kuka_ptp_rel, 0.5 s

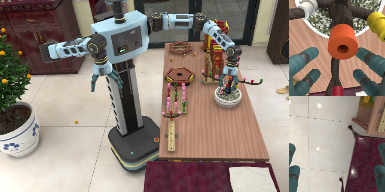R joints 130 56 -107 95 113 -105 -23, 455 -286 465, 0 0 -100, 47 88 0, 112, tips 19 -66 131, 19 66 131, -19 66 131, -19 -66 131. L joints 83 65 -103 67 111 -62 -150, 537 438 163, 16 -26 -95, 82 57 -1, 50, tips 18 33 131, 19 -33 131, -19 -33 131, -19 33 131. Torso joints 762. Base. Camera 1416 -566 1197, -69 34 -64, 51 86 -9

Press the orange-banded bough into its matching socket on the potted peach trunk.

L: PTP_REL {A1 8.01, A2 5.40, A3 3.71, A4 4.50, A5 -3.06, A6 -10.94, A7 2.62}
L: GRIP(50.4)
